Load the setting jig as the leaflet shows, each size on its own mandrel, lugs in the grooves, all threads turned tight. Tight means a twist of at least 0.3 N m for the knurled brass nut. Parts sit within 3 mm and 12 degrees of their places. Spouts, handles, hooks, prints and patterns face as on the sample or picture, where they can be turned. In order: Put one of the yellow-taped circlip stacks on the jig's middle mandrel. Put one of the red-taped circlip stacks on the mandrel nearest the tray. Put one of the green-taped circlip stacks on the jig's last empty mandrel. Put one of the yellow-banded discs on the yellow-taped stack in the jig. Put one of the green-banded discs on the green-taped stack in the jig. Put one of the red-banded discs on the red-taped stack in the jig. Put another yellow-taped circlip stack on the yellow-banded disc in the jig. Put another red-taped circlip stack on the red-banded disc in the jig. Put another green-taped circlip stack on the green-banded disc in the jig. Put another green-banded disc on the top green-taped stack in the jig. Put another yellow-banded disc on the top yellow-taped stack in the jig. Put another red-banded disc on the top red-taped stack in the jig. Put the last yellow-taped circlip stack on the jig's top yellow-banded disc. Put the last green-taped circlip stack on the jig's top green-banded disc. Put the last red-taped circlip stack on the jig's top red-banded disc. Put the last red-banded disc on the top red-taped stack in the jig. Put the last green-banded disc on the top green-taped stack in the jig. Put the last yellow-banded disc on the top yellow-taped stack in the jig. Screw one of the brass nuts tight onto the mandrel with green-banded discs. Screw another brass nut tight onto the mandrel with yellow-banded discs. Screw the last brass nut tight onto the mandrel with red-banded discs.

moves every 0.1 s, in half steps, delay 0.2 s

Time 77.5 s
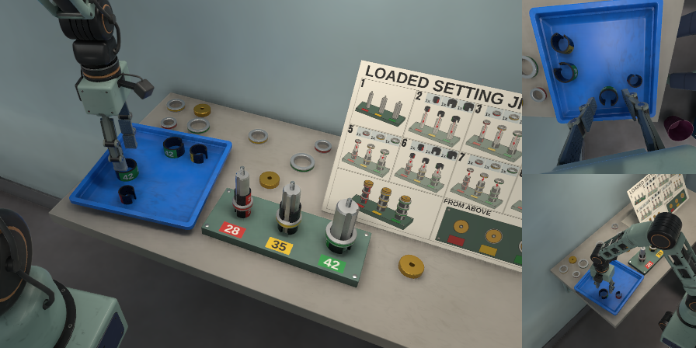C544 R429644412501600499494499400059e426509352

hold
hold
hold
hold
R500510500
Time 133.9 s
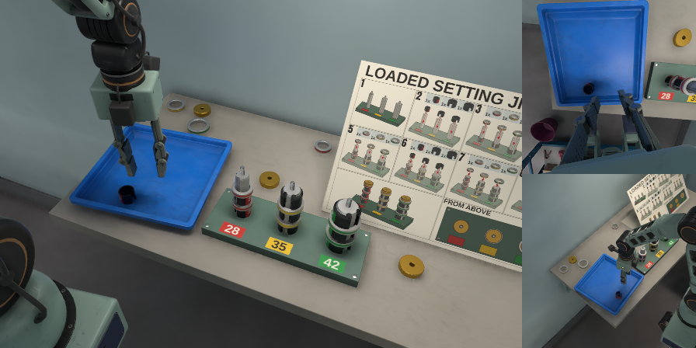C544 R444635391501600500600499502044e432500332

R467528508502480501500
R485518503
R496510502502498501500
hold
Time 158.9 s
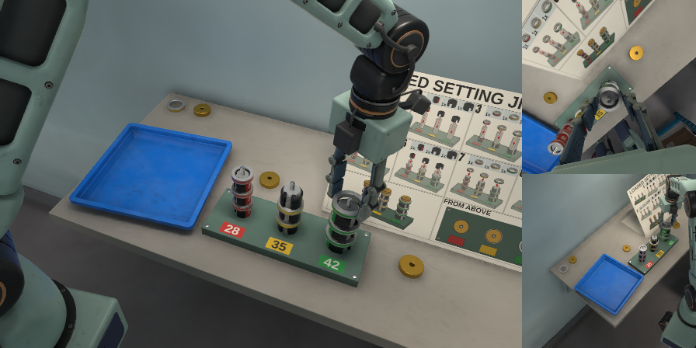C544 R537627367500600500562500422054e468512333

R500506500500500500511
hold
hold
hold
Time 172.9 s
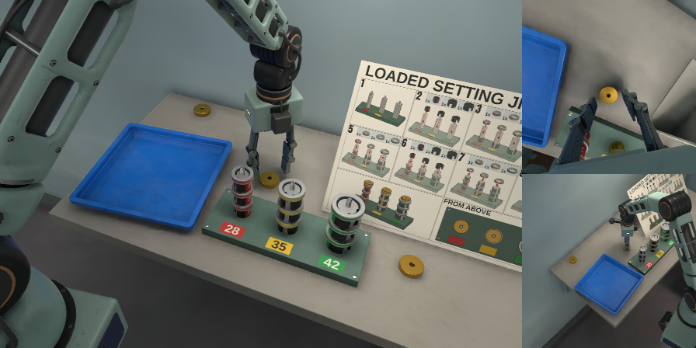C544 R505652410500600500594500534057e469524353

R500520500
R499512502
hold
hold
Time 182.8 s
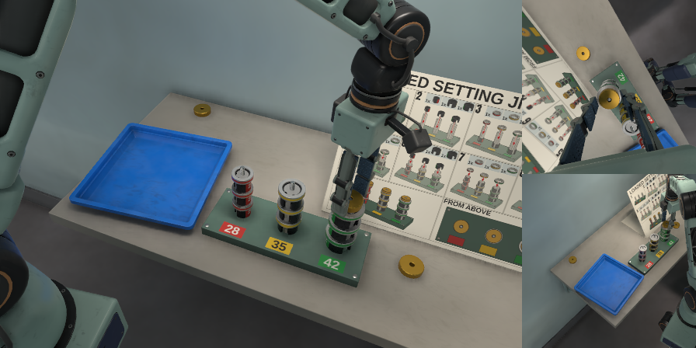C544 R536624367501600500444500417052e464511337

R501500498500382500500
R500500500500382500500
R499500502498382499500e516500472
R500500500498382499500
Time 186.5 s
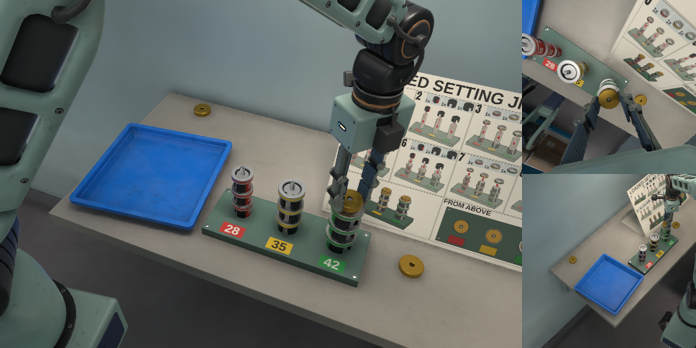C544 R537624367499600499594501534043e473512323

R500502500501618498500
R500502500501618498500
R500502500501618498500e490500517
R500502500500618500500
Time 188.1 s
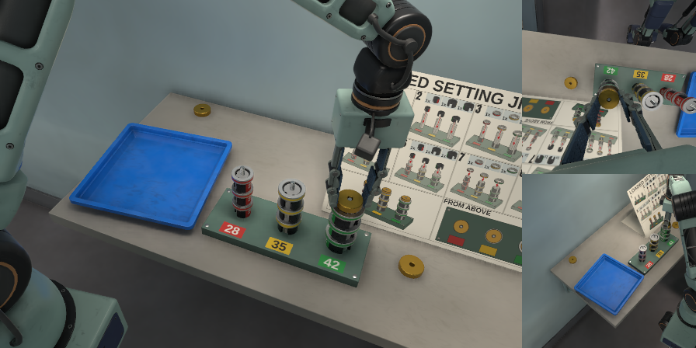C544 R537624367499600500401499510043e462513343

R500502500500610500510
R500500500500568500509
hold
hold
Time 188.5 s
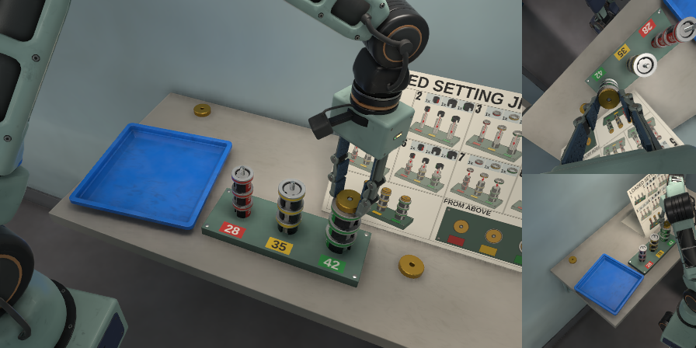C544 R537625367500600500440500580048e459515349

R500502500500492500500
R500502500500450500500
R500500500498406499500
R500498500498386499500
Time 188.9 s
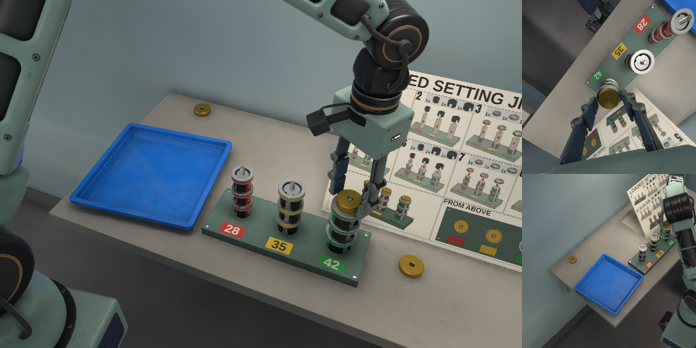C544 R537625367500600500438500578052e459515349

R500500500498382499500
R500500500500380500500
R500500500499380502500
R500500500498382499500
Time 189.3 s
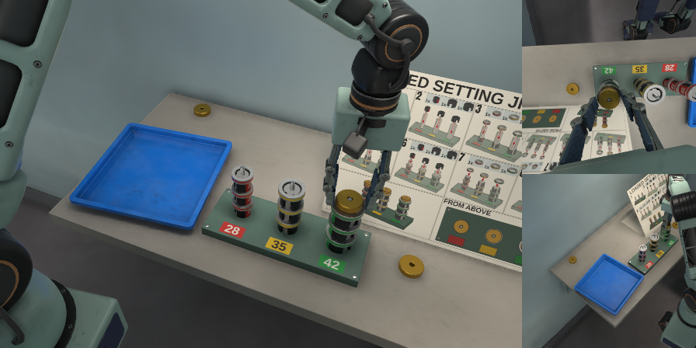C544 R537625367500600500400500504052e461513344

R500500500498380499500
R500500500500382500500
R500500500499382502500
R500500500498382499500
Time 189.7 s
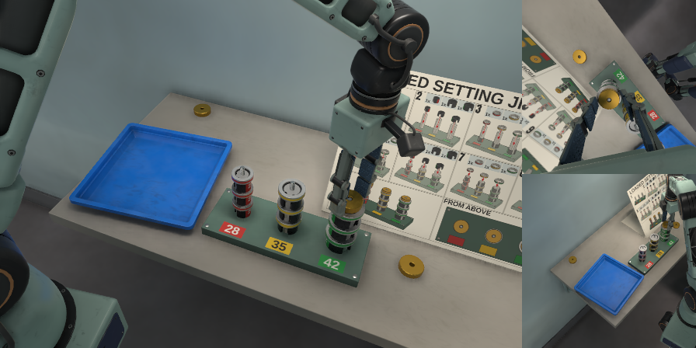C544 R537625367500600500435500424052e464512338

R500500500498380499500e515496471
R498500499497382501500
R501500498499380502500
R500500500500382500500
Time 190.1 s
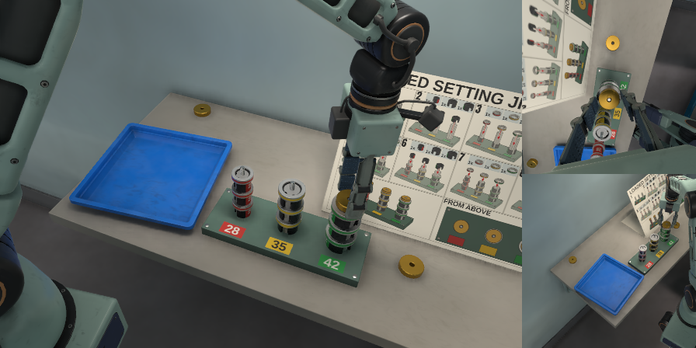C544 R536625367500600500518500402052e467511333

R500500500500382500500
R500500500498382499500
R500500500497380501500
R500500500497380501500
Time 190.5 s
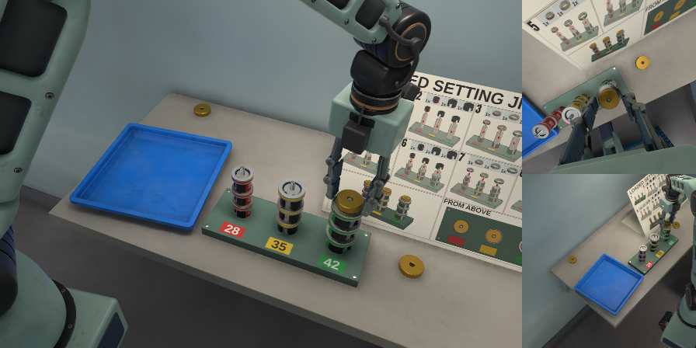C544 R537624367500600500588500452052e469511328

R500500500500380500500
R500500500500382500500
R501500498497382501500e519506472
R500502500497380501500
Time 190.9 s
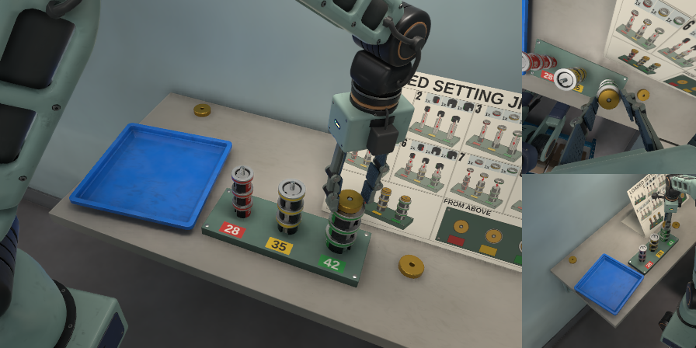C544 R537624367500600500592500539052e472511323

R500500500500380500500
R500500500500382500500
R502500501499382502500
R502500501497382501500
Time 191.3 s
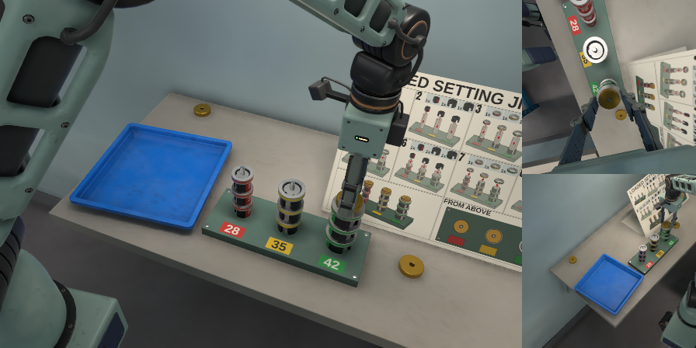C544 R537624367500600500526500597052e476513318

R500500500498390499460
R498500499500432500460
R500500500500476500460
R501500498500498500490
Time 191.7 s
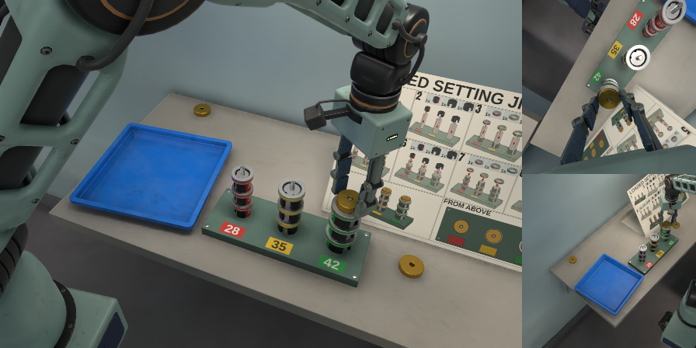C544 R537624367501600500447501585044e479514313

R501500498500502500490
R501500498500502500490
hold
hold
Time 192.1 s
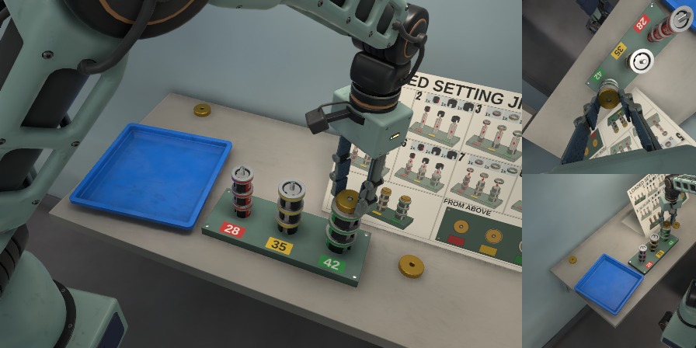C544 R537624367500600500443500582043e479515312

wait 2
R501500498500550500500
R501502498502600501500
R501502498503618499500
R501500498503620499500
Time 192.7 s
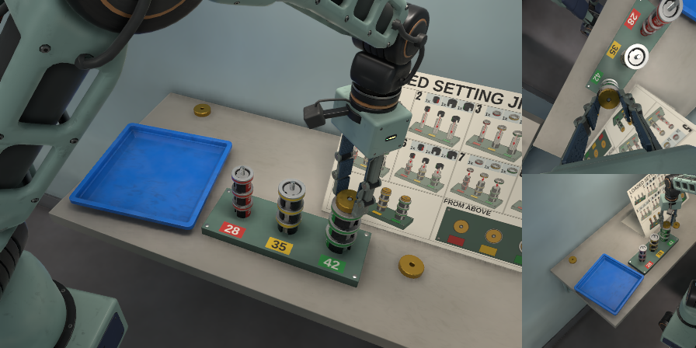C544 R537624367500600500456500590043e479514313

R501500498503620499500
R500500500503618499500
R500500500503620499500
R500500500503618499500
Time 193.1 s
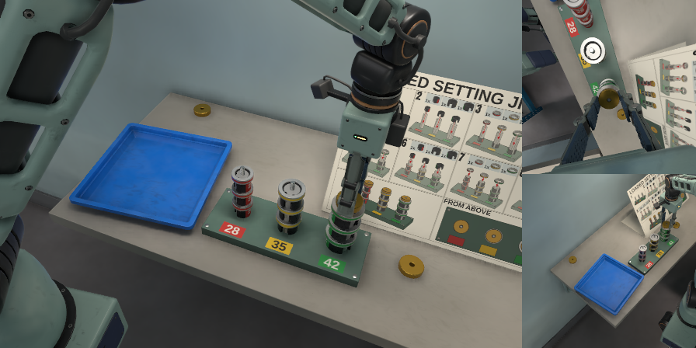C544 R537624367500600499552501586043e475513319

R500500500502620497500
R500500500502620497500
R500500500502618497500
R500500500502618497500
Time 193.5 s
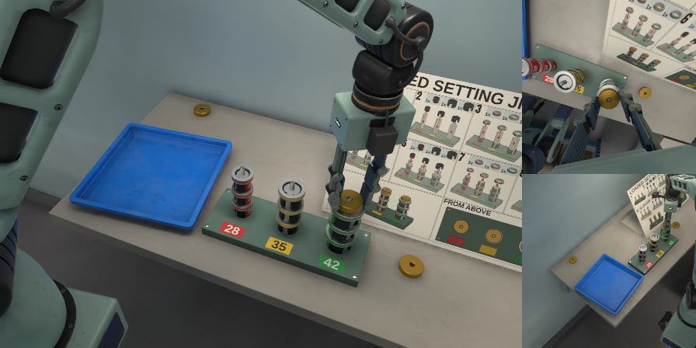C544 R537625367499600499599501512043e472512324

R500500500501620498500e488498516
R500500500499618497500
R500500500501618498500
R500500500500618500500
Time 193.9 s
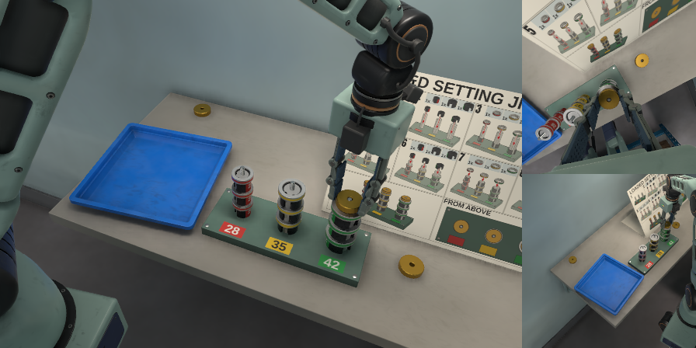C544 R536625367499600500571501430043e470511328

R502500501500620500500
R502500501500620500500
R502500501500618500500
R502500501503620499500
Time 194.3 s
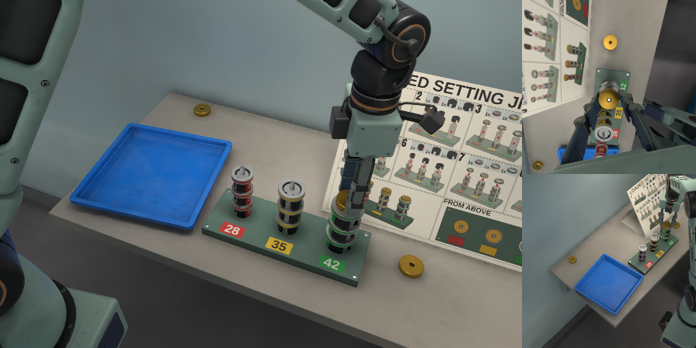C544 R536625367500600500490500400043e467511333

R502500501503620499500
R502500501503620499500
R502500501501618498500
R503500499501616498500
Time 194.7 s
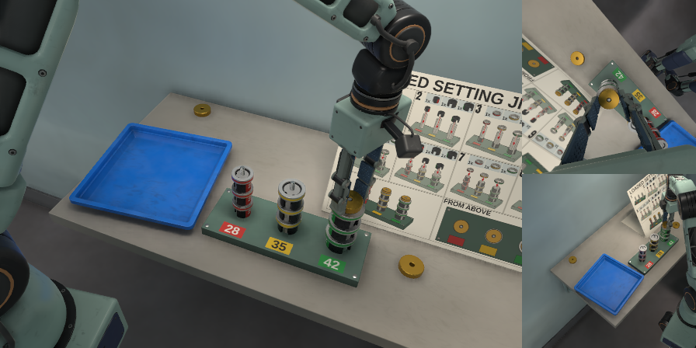C544 R536625367499600500423499437043e464512339

R501500498501618498500
R501500498501618498500e488504521
R501500498501618498500
R501500498500610500510
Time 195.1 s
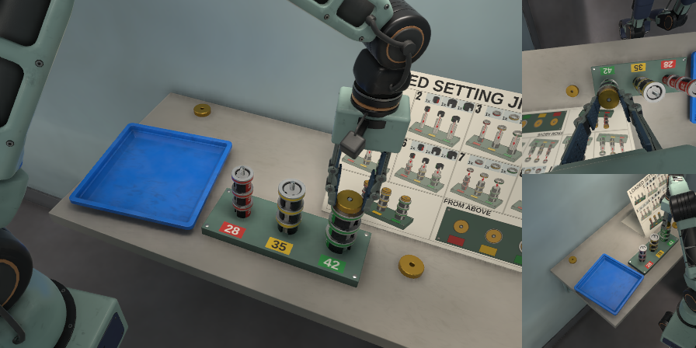C544 R537625367500600500405500532043e462514345

R500500500500570500509
R500500500500524500500
hold
R500500500500492500500
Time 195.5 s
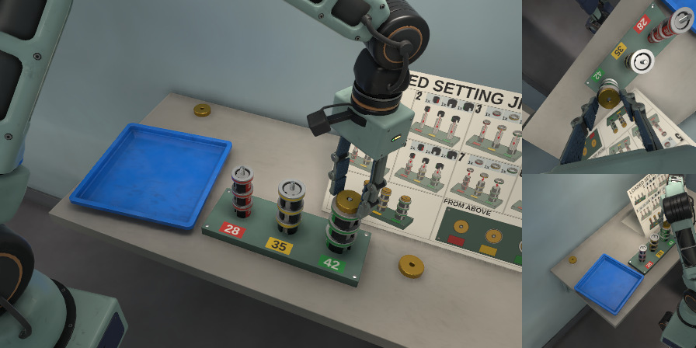C544 R537625367500600500443500582052e459515350

R500500500500450500500
R500500500498404499500
R500500500498384499500
R499500502498382499500
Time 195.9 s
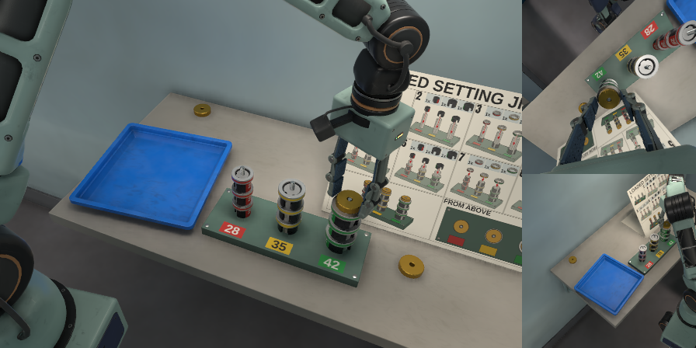C544 R537625366500600500424500565052e460515349

R500500500500380500500
R500500500500380500500
R500500500498384499500
R498500499498382499500
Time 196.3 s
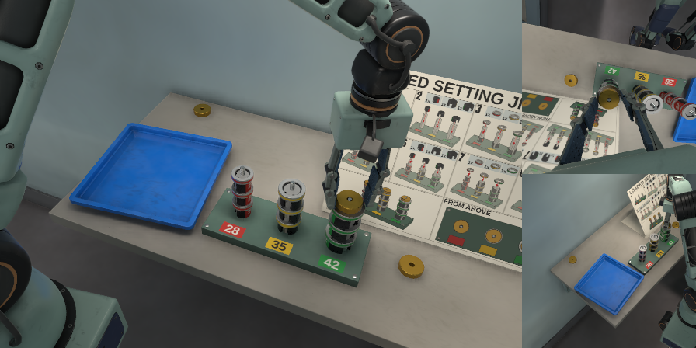C544 R537625367500600500402500481052e462513343

R498500499497380501500
R501500498497380501500
R500500500500382500500
R500500500500380500500
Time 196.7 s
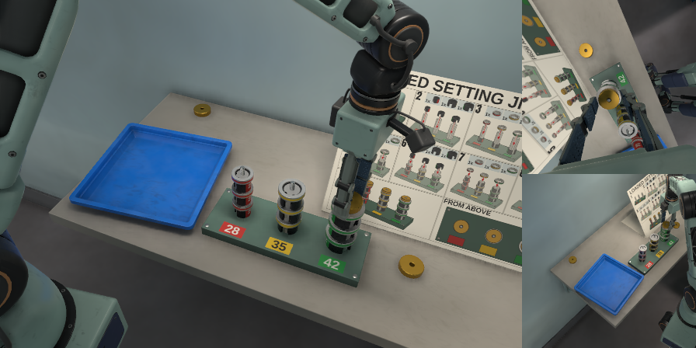C544 R536625367500600499453500412052e465512337

R500500500498382499500e515498471
R500500500497382501500
R501500498497382501500
R500500500499380502500
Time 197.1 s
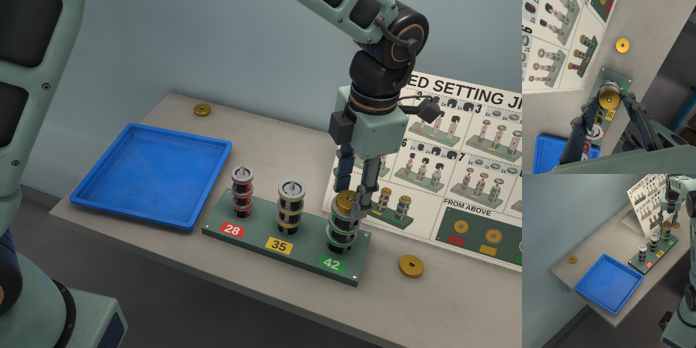C544 R536625367501600500540500408052e467511332

R500500500499380502500
R500500500500382500500
R500502500500382500500
R500500500498382499500
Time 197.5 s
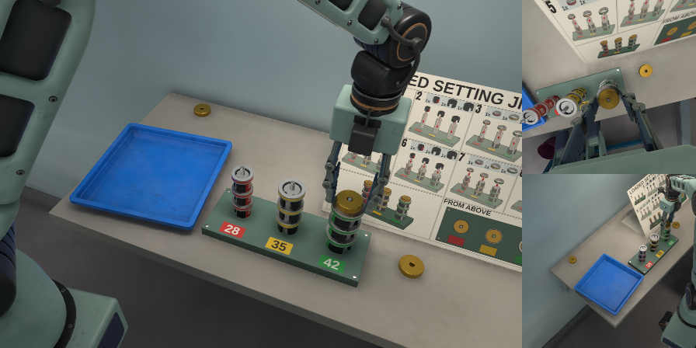C544 R537625367500600500596500474052e470511327

R500500500498380499500
R500500500497382501500
R501500498497382501500e519508472
R500500500499380502500
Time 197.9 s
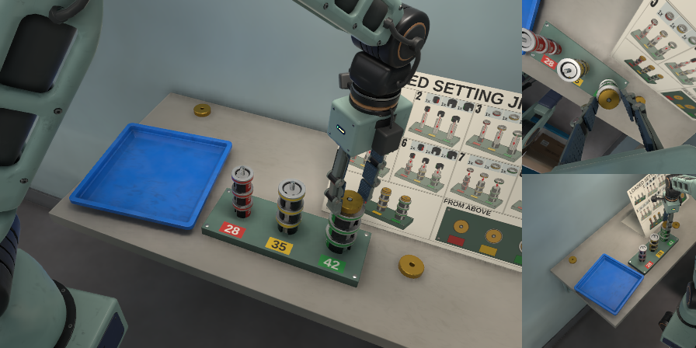C544 R537625367500600500581500559052e473512322

R500500500499382502500
R502500501500384500500
R500500500500382500500
R498500499499388502460
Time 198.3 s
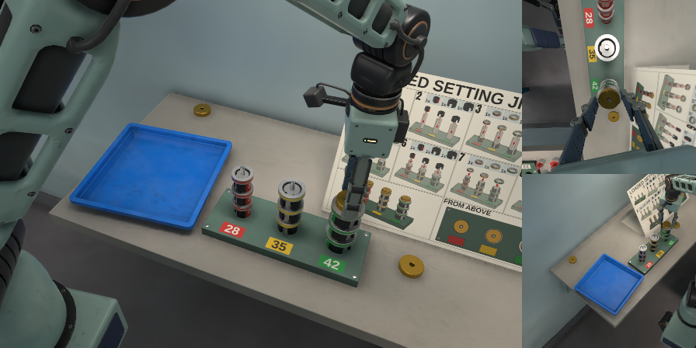C544 R537625367500600499515501599052e477513316

R500502500499430502460
R502500501500474500460
R500500500
hold
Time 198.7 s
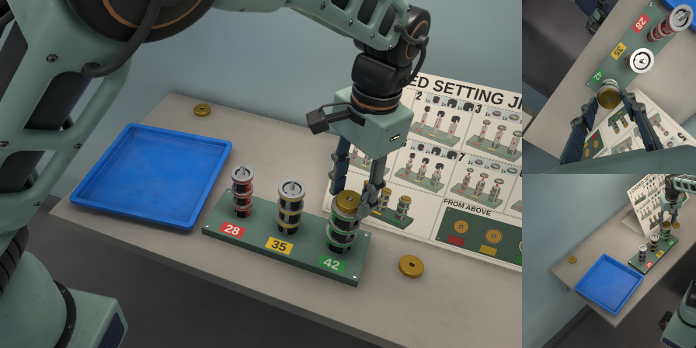C544 R537625367500600500443500582052e480515312

R500500500500502500460
R500500500500502500490
R500500500500500500490
R500500500500500500490
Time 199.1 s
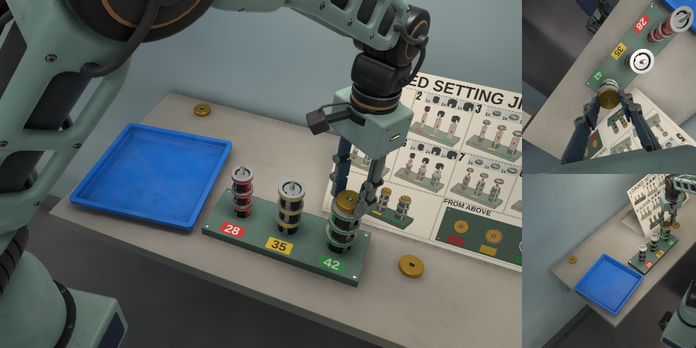C544 R537625367500600500443500582043e480515312

hold
hold
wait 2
R501500498500550500500
R501500498501600498500
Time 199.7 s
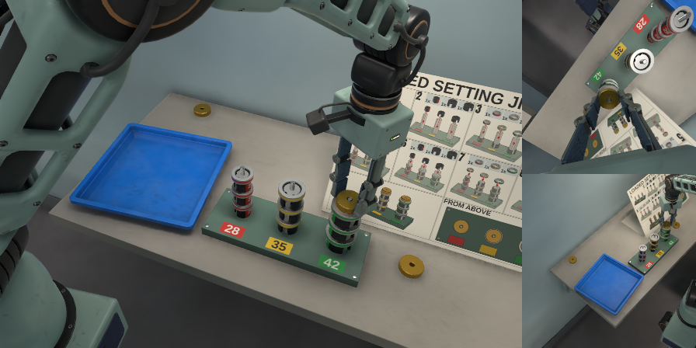C544 R537625367500600500443500582042e480515312

R501500498501618498500
R501500498501620498500
R500500500500618500500
R500500500500618500500
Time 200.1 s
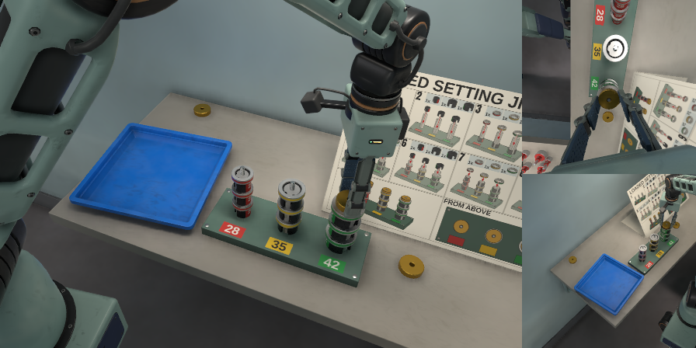C544 R537625367500600500510500599042e477513316

R500500500503620499500
R500500500503618499500
R500500500501618498500
R500500500501620498500
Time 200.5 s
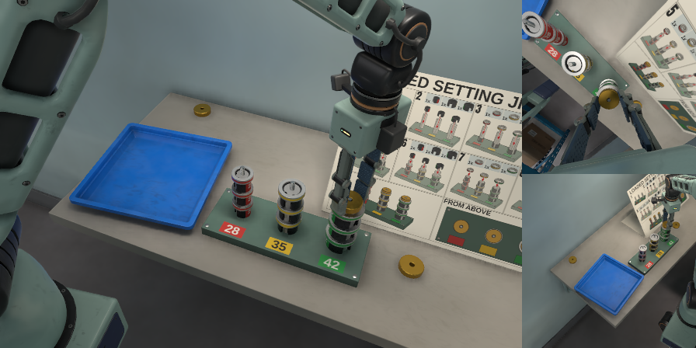C544 R537625367500600500584501554042e474512321

R500500500501618498500
R500500500501616498500
R500500500501620498500e486496515
R500500500501620498500
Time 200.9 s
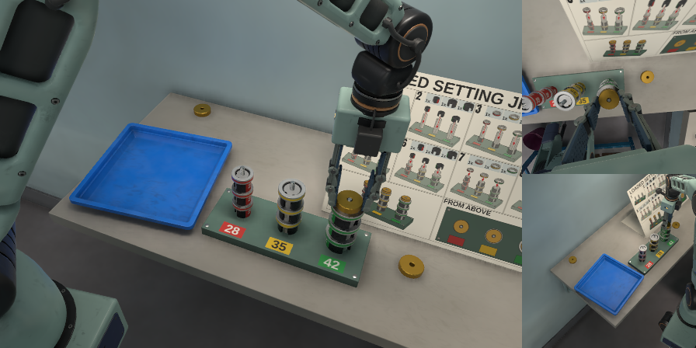C544 R537625367499600499595501469042e471512327

R500500500501620498500
R500500500501618498500
R500500500501620498500
R500500500501620498500
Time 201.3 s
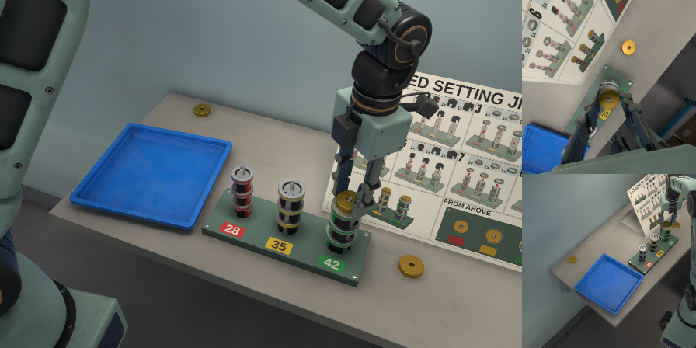C544 R536625367499600500535500406042e469511331

R500500500501618498500
R502500501502618501500
R502500501503620499500
R502500501503618499500
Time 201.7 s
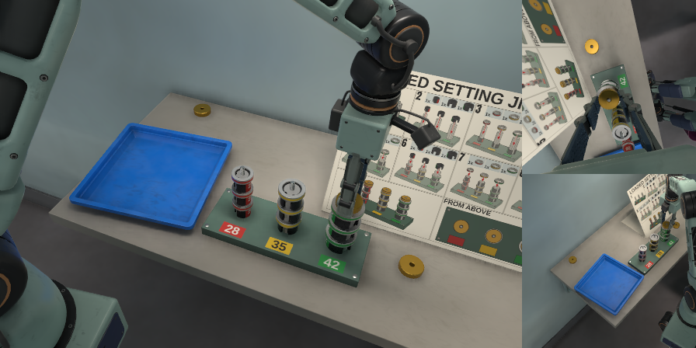C544 R536625367500600499448499414042e465512336

R500500500501618498500
R500500500501618498500
R500500500501618498500
R500500500501618498500e488504521
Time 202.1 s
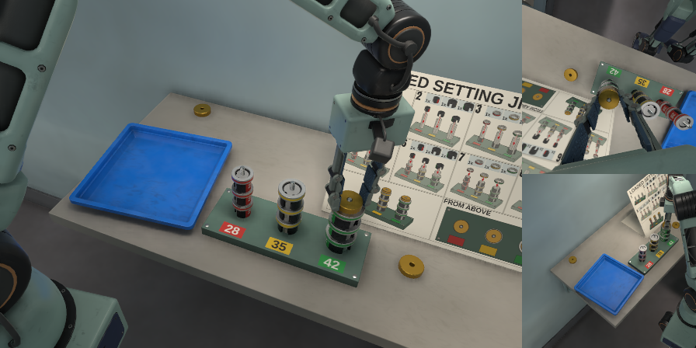C544 R537625367499600499401499488042e463513342

R500500500501620498500
R501500498501610498510
R500500500501570498500
hold
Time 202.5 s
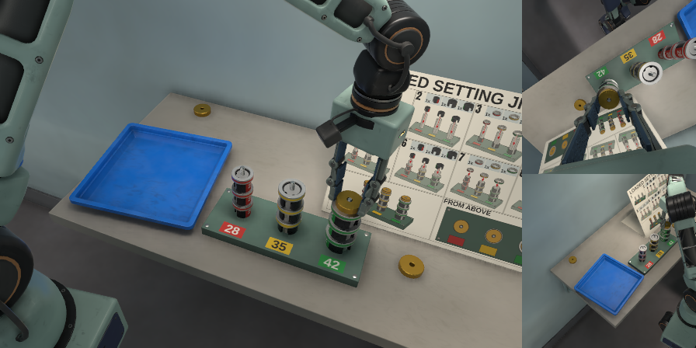C544 R537625367500600500428500569042e461515348

R500500500500504500500
R500500500500492500500
R500500500500450500500
R500500500498404499500
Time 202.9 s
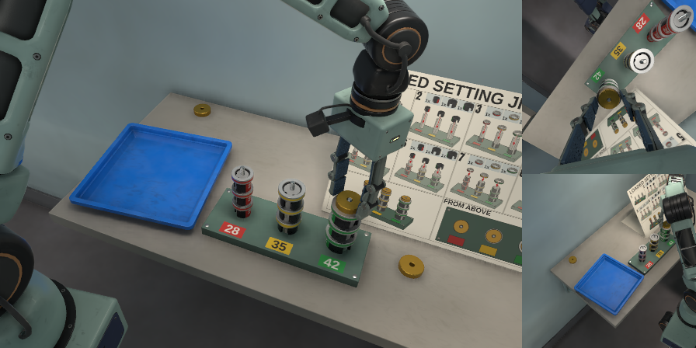C544 R537625367500600500443500582052e459515350

R501500498498384499500
R500500500498382499500
R500500500498382499500
R500500500500382500500
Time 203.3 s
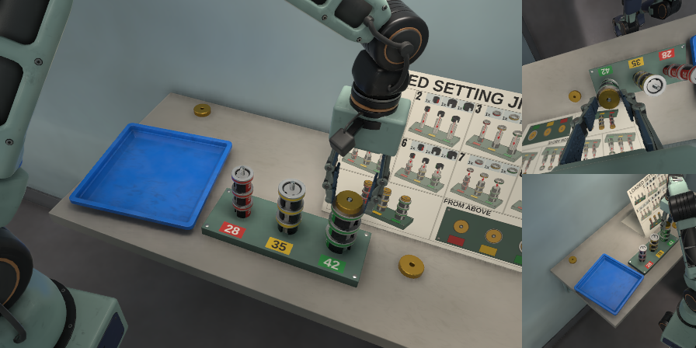C544 R537625367500600500407500536052e461514346

R500500500499384502500
R500500500497382501500
R499500502498382499500
R498500499500380500500
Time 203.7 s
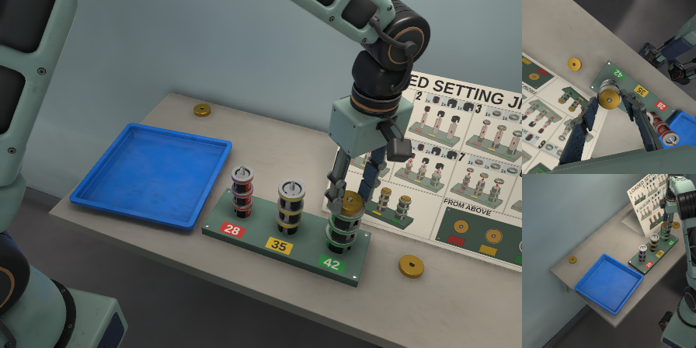C544 R537625367500600500419500442052e464512340

R499500497500380500500
R500500500498382499500
R500500500498380499500e515498471
R500500500497380501500
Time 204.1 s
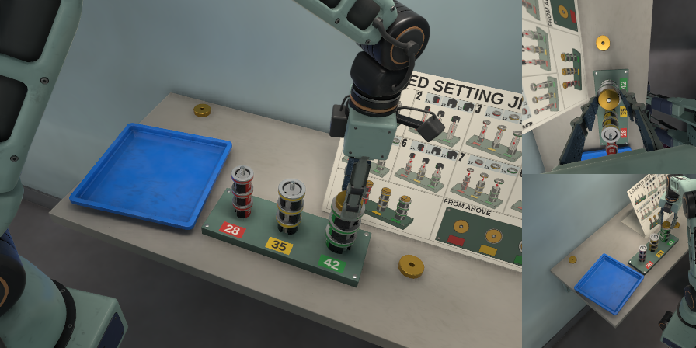C544 R536625367500600500496500400052e466511335

R501500498499384502500
R500500500499382502500
R500500500498380499500
R500500500498380499500
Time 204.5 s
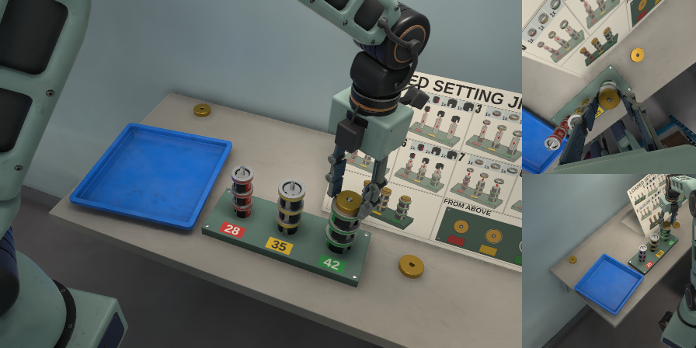C544 R536625367500600500575500434052e469511329

R500500500499380502500
R500500500499380502500
R500500500500382500500
R500500500498382499500
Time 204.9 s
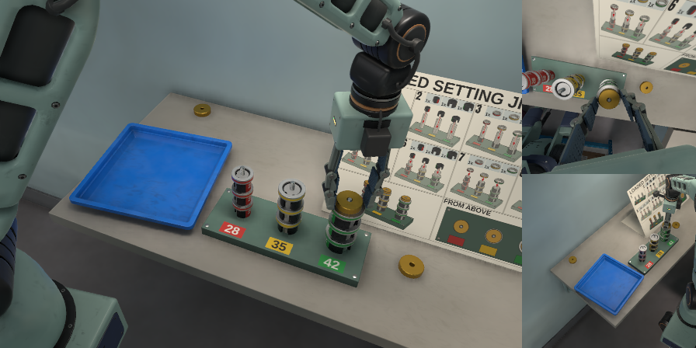C544 R537625367500600500598500519052e472511325

R500500500498382499500e519506472
R500500500499382502500
R501500498499382502500
R502500501500380500500
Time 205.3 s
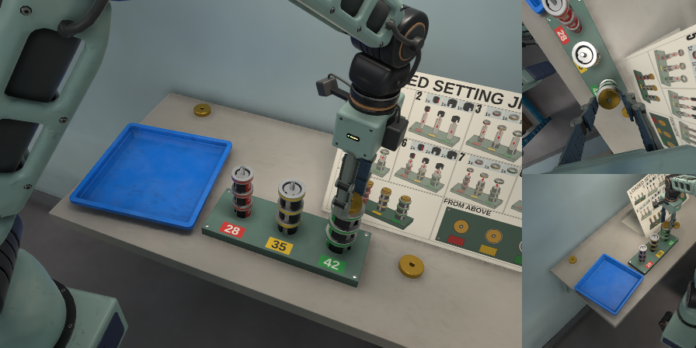C544 R537625367500600500548500588052e475512319

R502500501498382499500
R500502500497388501460
R500502500499432502460
R500500500500478500460
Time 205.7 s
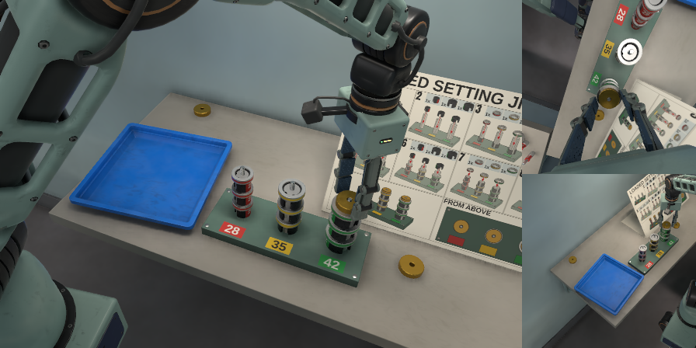C544 R537625367500600500461501592052e479514314

R500500500500496500460
R501500498500500500490
R500500500500502500490
R500500500500502500490
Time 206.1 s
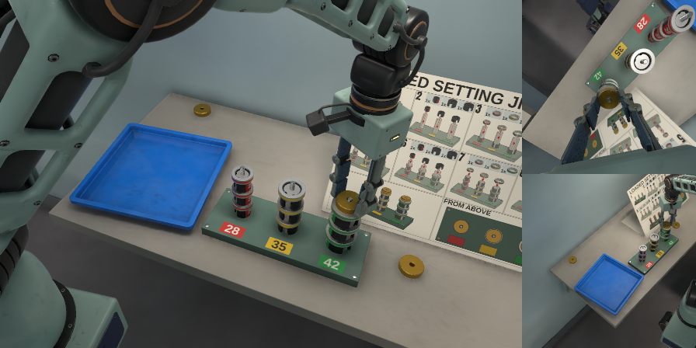C544 R537625367500600500443500582043e480515312

hold
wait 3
R501500498500548500500
R501498498503596499500
R498498499503616499500
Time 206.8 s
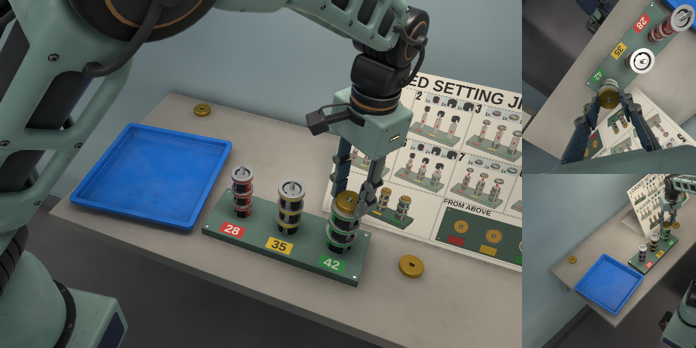C544 R537625367500600500444500583042e480515312

R498498499501616498500
R500498500501614498500
R500498500503614499500
R500498500503616499500
